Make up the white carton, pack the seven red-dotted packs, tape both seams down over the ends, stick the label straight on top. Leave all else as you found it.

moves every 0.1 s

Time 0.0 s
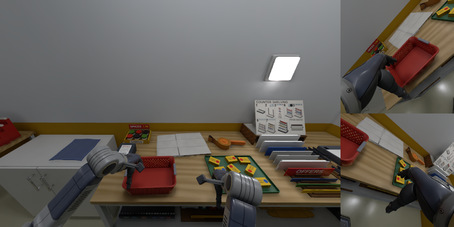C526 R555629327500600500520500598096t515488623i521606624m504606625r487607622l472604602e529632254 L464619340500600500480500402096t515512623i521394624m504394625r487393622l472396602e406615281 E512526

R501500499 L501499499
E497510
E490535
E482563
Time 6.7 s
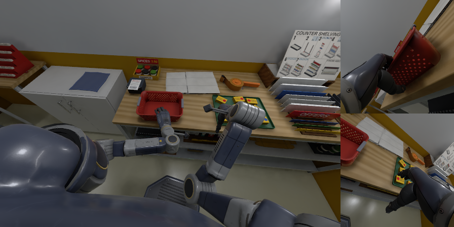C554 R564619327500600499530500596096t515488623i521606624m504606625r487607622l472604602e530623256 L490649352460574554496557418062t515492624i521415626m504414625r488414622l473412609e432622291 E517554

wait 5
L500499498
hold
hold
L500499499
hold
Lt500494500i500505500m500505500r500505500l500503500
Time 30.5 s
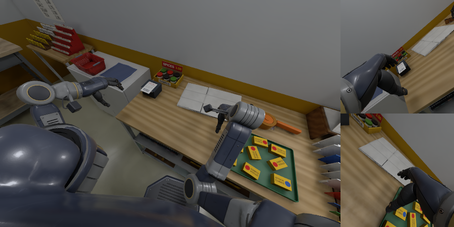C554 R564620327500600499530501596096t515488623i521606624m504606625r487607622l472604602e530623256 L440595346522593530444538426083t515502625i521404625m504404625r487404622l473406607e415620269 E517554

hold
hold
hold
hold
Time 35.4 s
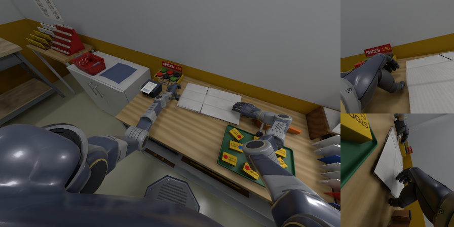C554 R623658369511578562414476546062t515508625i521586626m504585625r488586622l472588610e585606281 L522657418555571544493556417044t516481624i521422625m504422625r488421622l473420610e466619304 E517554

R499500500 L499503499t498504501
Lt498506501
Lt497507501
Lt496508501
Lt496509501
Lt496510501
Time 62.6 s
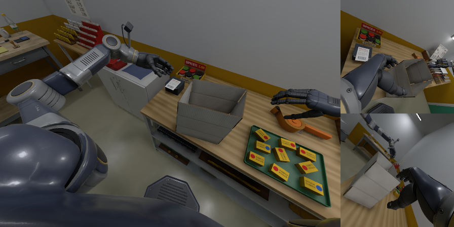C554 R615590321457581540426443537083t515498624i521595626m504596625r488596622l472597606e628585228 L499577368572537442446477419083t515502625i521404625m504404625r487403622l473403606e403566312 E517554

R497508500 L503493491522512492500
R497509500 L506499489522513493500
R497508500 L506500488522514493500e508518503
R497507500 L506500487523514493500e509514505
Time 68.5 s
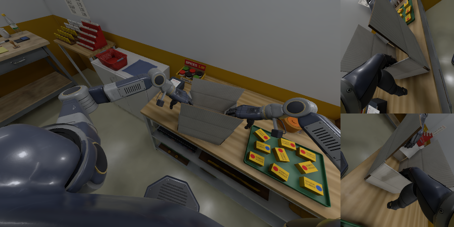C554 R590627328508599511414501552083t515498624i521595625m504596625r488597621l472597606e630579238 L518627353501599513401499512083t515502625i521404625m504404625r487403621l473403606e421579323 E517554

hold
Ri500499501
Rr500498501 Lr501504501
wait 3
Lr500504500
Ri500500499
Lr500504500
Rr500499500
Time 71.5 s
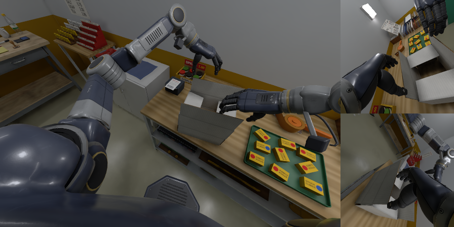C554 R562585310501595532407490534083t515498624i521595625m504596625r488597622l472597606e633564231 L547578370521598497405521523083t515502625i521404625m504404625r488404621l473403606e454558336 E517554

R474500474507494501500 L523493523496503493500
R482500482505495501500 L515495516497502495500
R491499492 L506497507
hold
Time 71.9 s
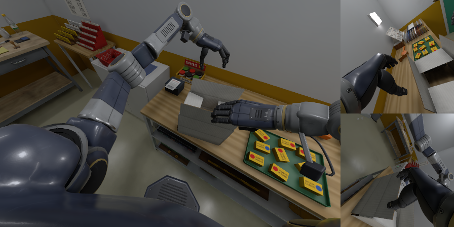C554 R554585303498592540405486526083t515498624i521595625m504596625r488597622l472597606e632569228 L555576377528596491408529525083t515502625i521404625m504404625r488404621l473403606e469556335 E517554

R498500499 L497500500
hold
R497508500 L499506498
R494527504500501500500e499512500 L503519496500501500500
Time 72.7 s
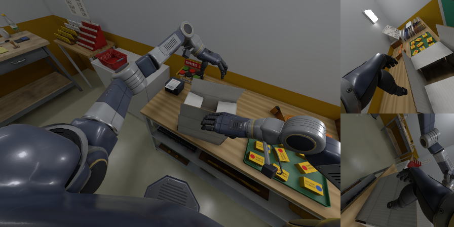C554 R550607306498592539405486529083t515498624i521595625m504596625r488597622l472597606e630579228 L558592375528596492408529527083t515502625i521404625m504404625r488404621l473403606e469565335 E517554

R492541508 L502526488501503501500
R498527509 L495515478504505502500
R501514508 L490508470506506505500e476506501
R500505504 L488509466509507508500
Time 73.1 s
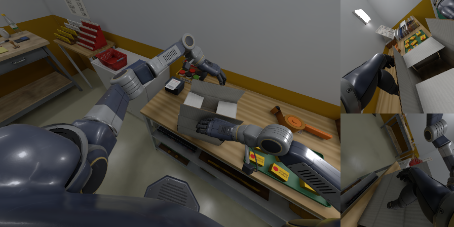C554 R548620310499592540406486530083t515498624i521595625m504596625r488597622l473597606e628586229 L557600367523597495409524535083t515502625i520404625m504404625r488404621l473403606e463570335 E517554

L489515468509507510500
L492525472507504512500
Rl495498501 L494529480504501512500t504501500
L496524490502499508500t506501500i503502501
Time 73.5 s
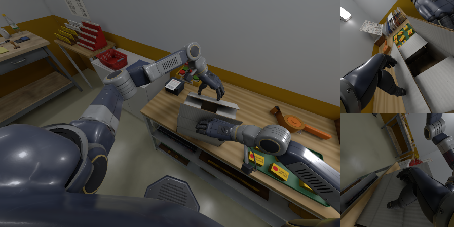C554 R548621311498591541405485529083t515498624i521595625m504596625r488597622l476598605e628586230 L554608357509599506409506541083t510501624i519402625m504404625r488404621l473403606e459571336 E517554

R502496502l494497502 L500511501500499502500t508502500i503503501
R501489501l494497502 L503494516497500495500t509501500e507498500
R499481499l494496502 L507489529495498492500t509501500i502502500
R498476498l496500500 L510502537495493493500t505501500i499500500
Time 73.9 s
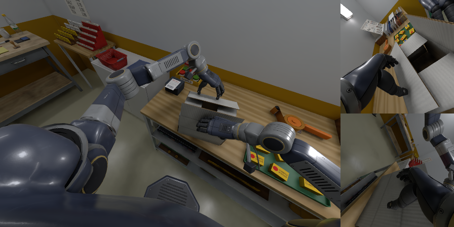C554 R549616311499591541406486530083t515498624i521595625m504596625r488597622l471594608e628584231 L556607363512599503409510540083t517503624i522405626m504404625r488404621l473403606e462570335 E517554

R500477501499500500500 L510518532496491496500
R502484505497500499500l497503499 L505529516497493498500i499499500
R505490512494501498500l499503498 L500529503499496499500t499499501
R510492523490501496500l500504498 L498517498
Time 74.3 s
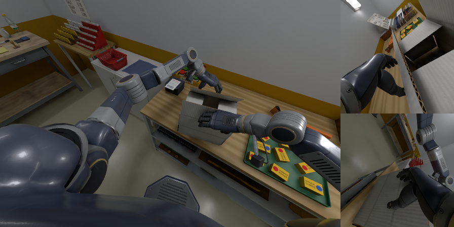C554 R550609313500593536405488531083t515498624i521595625m504596625r488597622l471594607e630578237 L559617371515599500406515530084t516504624i521404626m504404625r488404621l473403606e468575333 E517554

R513493533487500494500e498472546 Lt501499501
R514496539486500493500l496504498e493471550
R514500542487501493500r498499500l495504498 Lt506498501m500501500
R513506540489502493500r493497501l497504498 Lt507492502i502504501m500502500
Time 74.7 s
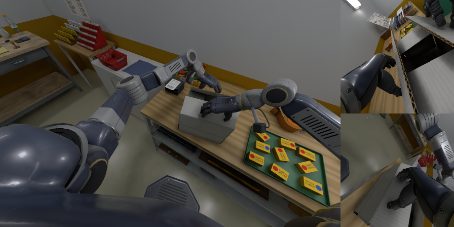C554 R555607327508598517404503528083t515498624i521595625m506597625r492599621l472595607e627568257 L559619372516599501406515530084t509503624i519403625m504404625r488404621l473403606e468575334 E517554

R509510529491502494500r494497501l499502499 Lt506485502i502508501m500504500
R506510517494502496500l500502499 L499501497t505484501i501509501m500504500
R502503502498501498500m497499501r500501500 L500491498t504490500m500502500
R498491483504501501500r501500500l500502499e508497485 L500472501t503499500i501501500m500499500e502483503
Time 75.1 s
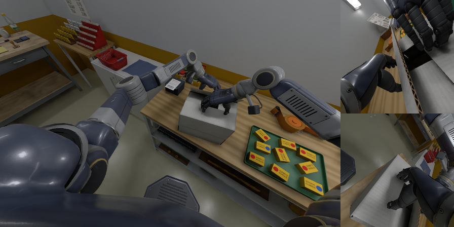C554 R558609334512599508404509528083t515498624i521595625m504596625r487596622l472595607e624566264 L559618370516599500406515530063t514488626i520411626m504409625r488404621l473403606e468575333 E517554

R499482470508502503500r501500500l500502499e514497470 L496457502500501500500t502505500i500497500
R505479468508502503500m500499500 L486456497501503500500t500515499i500492499m500496500
R513478473506501502500m501499500 L476462491501505499500i500494499
R520478479504500502500m501500500 L466467488502506499500
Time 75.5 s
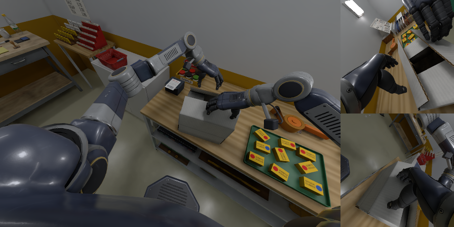C554 R560600323508598520405501531083t515498624i521595625m503595625r488596622l473595607e629566250 L553600370516599500407515534079t515499625i521405626m504405625r488404621l473403606e462567336 E517554

R522480484503500501500 L464472487502506499500
R518484488502501501500e504498479 L471480489501505500500e477493500
R511490492 L481487492500504500500
R505496495500500500500 L492494495
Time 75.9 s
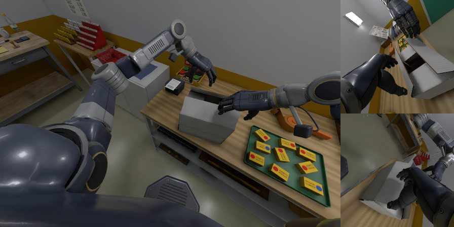C554 R568593318506597523405498532083t515498624i521595625m504596626r488596622l473595607e632566240 L541591366517599502410515542083t515502625i521404625m504404625r488404621l473403606e451565336 E517554

R501499498 L498498498
hold
L499500500
B500499500
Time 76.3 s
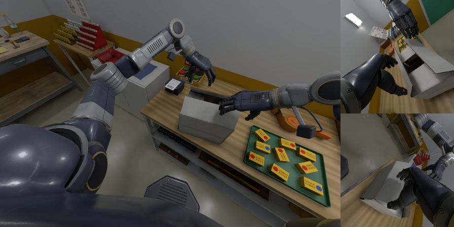C554 R568593317506597523405498531083t515498624i521595625m504596626r488596622l473595607e632566239 L541590365517599501411515542083t515502625i521404625m504404625r488404621l473403606e451564335 E517554

R499499499 B499494500
B498486500
B496478500
B495471500
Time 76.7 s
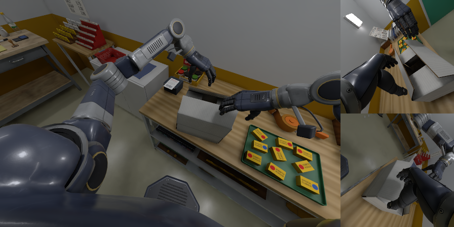C554 R569593317506597523405499531083t515498624i521595625m504596626r488596622l473595607e633566238 L541590365517598501411515542083t515502625i521404625m504404625r488404621l473403606e452564335 E517554

B494463500
B493457500
B492452500
B491447500
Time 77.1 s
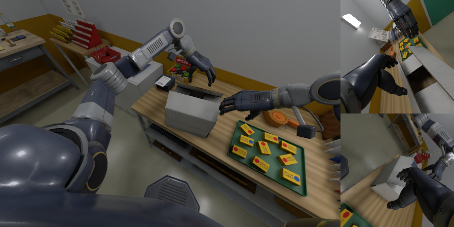C554 R569593317506597523405498531083t515498624i521595625m504596626r488596622l473595607e632566239 L541590365517599501411515542083t515502625i521404625m504404625r488404621l473403606e451565335 E517554

B490442501
B490439501
B490438500
B489437500
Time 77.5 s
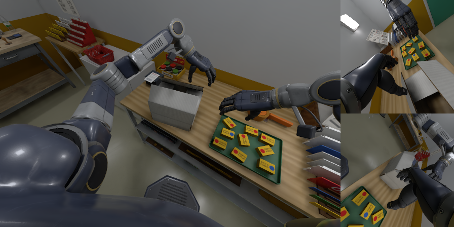C554 R569593317506597523405498531083t515498624i521595625m504596626r488596622l473595607e632566239 L541590365517599501411515542083t515502625i521404625m504404625r488404621l473403606e451565335 E517554

B489436500
B490437500
B490439500
B490441500
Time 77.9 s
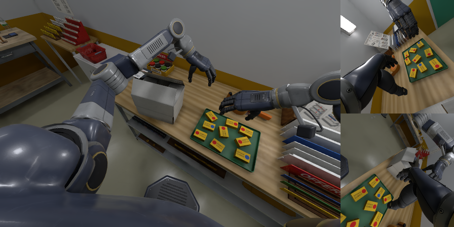C554 R568593317506597523405498531083t515498624i521595625m504596626r488596622l473595607e632566240 L541590365517599501410515542083t515502625i521404625m504404625r488404621l473403606e450565336 E517554

B491445500
B492450500
B493456500
B494462500
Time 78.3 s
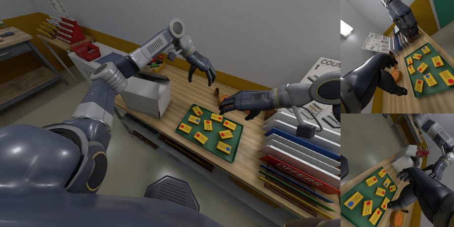C554 R568593317506597523405498531083t515498624i521595625m504596626r488596622l473595607e631566240 L540590365517599501410515542083t515502625i521404625m504404625r488404621l473403606e450565336 E517554

B495469500
B496476500
B497483500
B498491500
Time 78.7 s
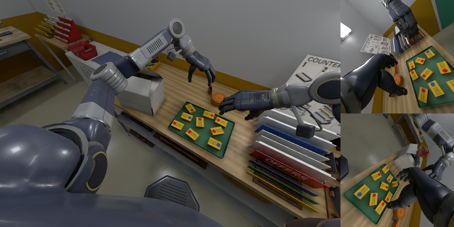C554 R568593317506597523405498531083t515498624i521595625m504596626r488596622l473595607e631566240 L540590366517599501410515542083t515502625i521404625m504404625r488404621l473403606e450565336 E517554

hold
hold
hold
hold
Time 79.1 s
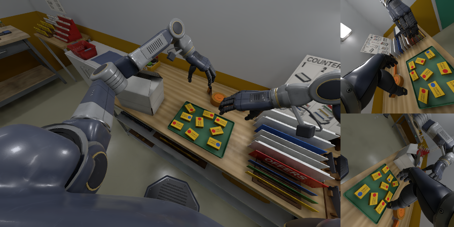C554 R568593317506597523405499531083t515498624i521595625m504596626r488596622l473595607e632566239 L541591365517599501411515542083t515502625i521404625m504404625r488404621l473403606e451565335 E517554

hold
E498499
E482493
E457483
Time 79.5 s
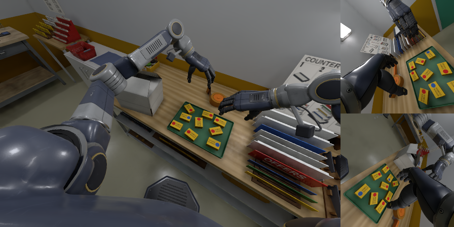C554 R567593318505597523404498530083t515498624i521595625m504596626r488596622l473595607e632566242 L538591366517599501410515540083t515502625i521404625m504404625r488404621l473403606e449565334 E516554

E437475
E436475
E456483
hold
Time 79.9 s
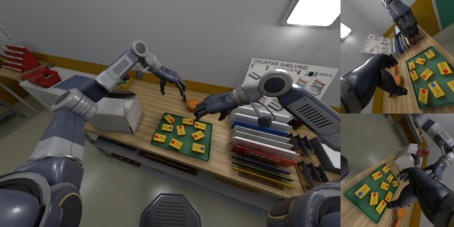C548 R544595330500597524400498505083t515498624i521595625m504596626r488596622l473595607e626568272 L505592369516599506403515517083t515502625i521404625m504404625r488404621l473403606e426566316 E502548

hold
hold
hold
hold
hold
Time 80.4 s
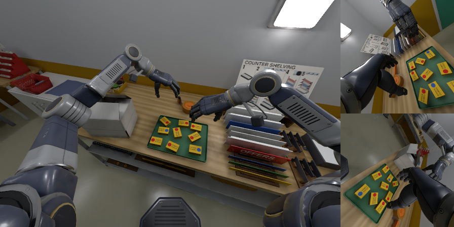C548 R541595331499597524400498502083t515498624i521595625m504596626r488596622l473595607e625568275 L501592369516599506402515514083t515502625i521404625m504404625r488404621l473403606e423566313 E500547

R506513519498511504500t500504500i500494501m500496500r500496500l500495502
R512526539495522507500t500512500i500486501m500488500r500488500l500487502
R515531546494526508500i500487500r500488500l500488501e496517502
R516531547495527509500t500511500i500490500m500488500r500488500l500496500e495515503
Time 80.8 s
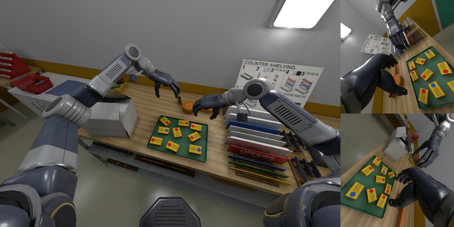C548 R546606347495598517406490534060t515509624i521582626m504585626r488585622l473582609e624574275 L501593369516599506402515514083t515502625i521404625m504404625r488404621l473403606e423567313 E500547

R516531546495527509500t500509500m500495500r500495500l499497500e494516505
R515531545495527508500t500503500i500496500m500495500r500495500e491516510
R515530545495527508500t500503500m500497500e489515513
R515530546495527508500i500497500e487513515
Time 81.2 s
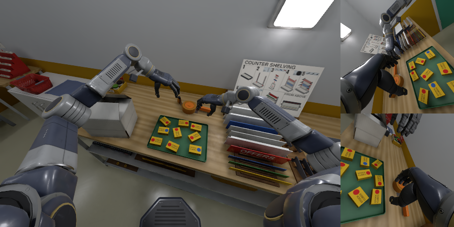C548 R553619368488599511430483569048t515515625i521577626m504578626r488578622l472580609e620580279 L501592369516599506402515514083t515502625i521404625m504404625r488404621l473403606e423566313 E500547

R515531546495527508500t501511499i500494499m500496499e485513517
R516530546495527508500t500502500i500499500m500498500e483510520
R516528547495527509500t500499500i500502500m501500500e481507523
R516525548496527509500m500501500e477506527
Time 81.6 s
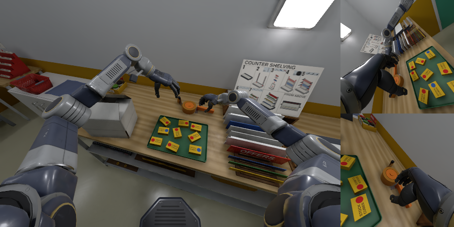C548 R560633388479597509465484592043t515518624i521576625m504576625r488578622l472580609e613585287 L501593368516599506402515514083t515502625i521404625m504404625r488404621l473403606e423566313 E500547

R517523549496527508500m500501500e473504529
R516521548495526507500e467501532
R513516539496521506500e468500529
R509511528498515505500e473499522
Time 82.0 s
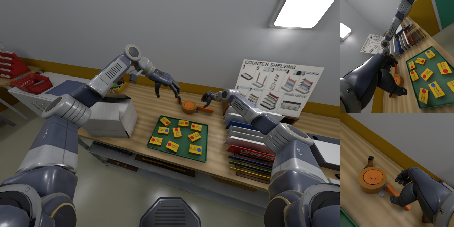C548 R566642407472595510500489599045t515517624i521577625m504577625r488578622l472580609e601585299 L501592368516599506402515514083t515502625i521404625m504404625r488404621l473403606e423566313 E500547

R504504514500509502500e484499512 L499499498
hold
hold
R500499499500500500500
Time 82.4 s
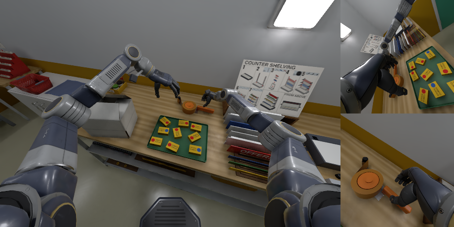C548 R567643410472595512505489599045t515517624i521577625m504577625r488578622l472580609e598585302 L501592368516599506402515514083t515502625i521404625m504404625r488404621l473403606e423567313 E500547

hold
R499499499
R499501498
R499510498
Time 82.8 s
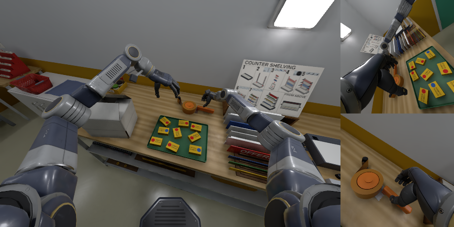C548 R567644410472595512505489599045t515517624i521577625m504577625r488578622l472580609e597585302 L501593368516599506402515514083t515502625i521404625m504404625r488404621l473403606e423567313 E500547

R500521499500501500500
R499526499
R499525499
R499520499501501500500
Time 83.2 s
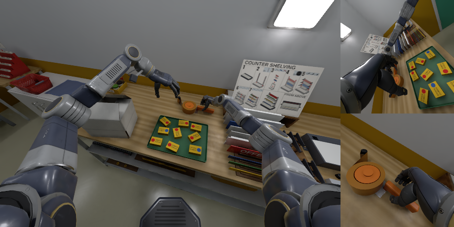C548 R567655410471595512506490599045t515517624i521577625m504577625r488578622l472580609e592591302 L501593368516599506402515514083t515502625i521404625m504404625r488404621l473403606e423567313 E500547

R499513498
R500506498
hold
hold
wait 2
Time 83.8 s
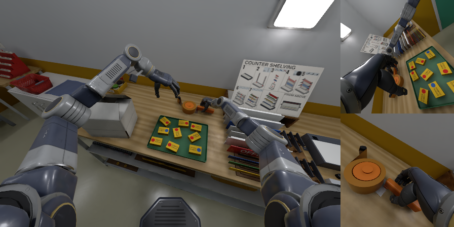C548 R567658411471595512506489599045t515517624i521577625m504577625r488578622l472580609e590593303 L501593368516599506402515514083t515502625i521404625m504404625r488404621l473403606e423567313 E500547

R499498497
hold
hold
R499498498
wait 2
Rt500505500i500495500m500495500r500495500l500496500
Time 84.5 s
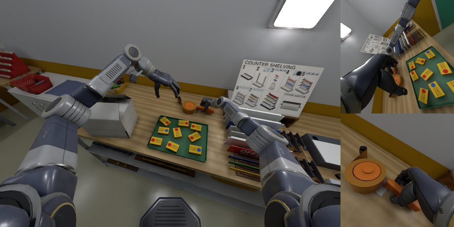C548 R567658410471595512506489599045t515517624i521577625m504577625r488578622l472580609e591593302 L501593368516599506402515514083t515502625i521404625m504404625r488404621l473403606e423567313 E500547

hold
Rt500505500i500495500m500495500r500495500l500496500
Rt500504500i500495500m500495500r500495500l500496500
Rt500504500i500495500m500495500r500494500l500495500
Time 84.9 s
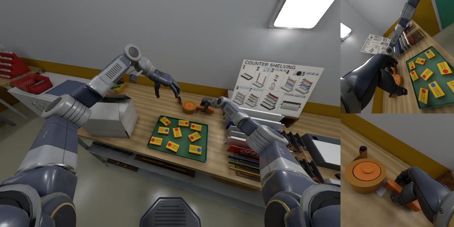C548 R567658410471595512506489599033t515522624i521570625m504571625r488572622l472574609e591593302 L501593368516599506402515514083t515502625i521404625m504404625r488404621l473403606e423567313 E500547

Rt500504500i500495500m500495500r500495500l500495500
Rt500504500i500495500m500495500r500494500l500495500
Rt500504500i500499500m500495500r500494500l500495500
Rt500505500m500495500r500494500l500495500
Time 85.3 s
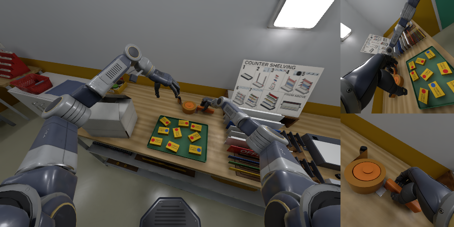C548 R567657410471595512507489599023t515527625i521566626m504564626r488564622l472568609e591593302 L501593368516599506402515514083t515502625i521404625m504404625r488404621l473403606e423567313 E500547

Rt499500500m500495500r500494500l500494500
Rt500499500m500495500r500494500l500494500
Rt500503499i500498499m500499499r500497500
Rt501510498i500495499
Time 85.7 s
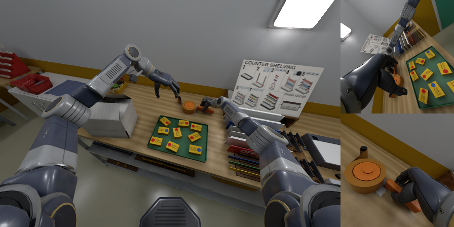C548 R567657410471595512506489599021t515527625i521567625m504560626r488557622l472561609e591593302 L501593368516599506402515514083t515502625i521404625m504404625r488404621l473403606e423567313 E500547

Rt501515496i500493498m500499498
Rt501516496i500492498m500496499
hold
Ri499491498
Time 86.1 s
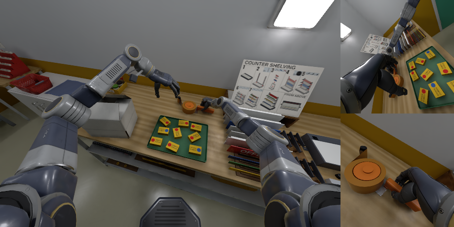C548 R567658410471595512507489599018t516531624i521566625m504561626r488557622l472560609e591593302 L501593368516599506402515514083t515502625i521404625m504404625r488404621l473403606e423567313 E500547

Rt500513496m500495498
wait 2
R498484498500500501500
R497470499500500502500e511487499
R497464499501500502500e513484501
